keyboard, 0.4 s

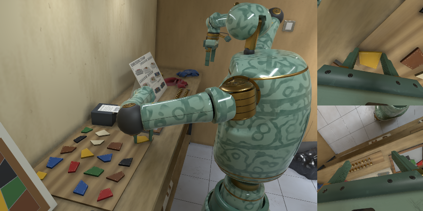R 297 274 1267, 0 100 0, -43 0 -90, 110. L -46 560 892, 0 100 0, -95 0 -31, 59. Base. Camera 585, 2 40 92, 100 -4 0

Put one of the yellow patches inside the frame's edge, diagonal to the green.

L> a1 r24 w10 e9 x5
